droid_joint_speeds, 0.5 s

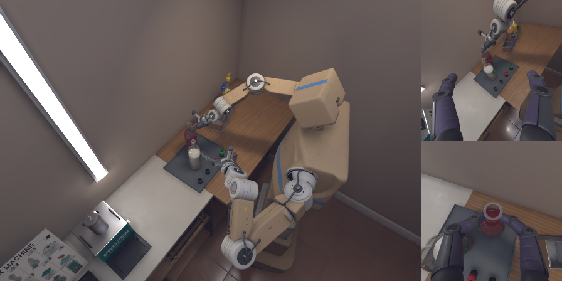R joints 92 3 -120 60 -42 -22 -122, 644 -124 245, 69 1 -72, 1 -100 0, 21, tips 0 -18 145, 0 19 146. L joints 72 61 -30 141 -71 4 -168, 369 162 487, 48 -70 -53, -87 -43 -23, 126, tips 0 75 146, 0 -74 147. Torso joints 681. Base. Camera 196 755 1397, 20 -57 -80, -94 -34 0

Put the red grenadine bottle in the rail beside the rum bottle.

[0.12, 0.08, 0.05, 0.17, -0.12, -0.02, 0.07, 0.96, 0.000, 0.009, -0.007, 0.000, -0.010, -0.010, 0.00, 0.01, 0.00, 0.02, 0.00, 0.00, 0.01, 0.00, 0.000, 0.000, 0.000, 0.000, 0.000, 0.000, 0.000, 0.000, 0.000, 0.000]
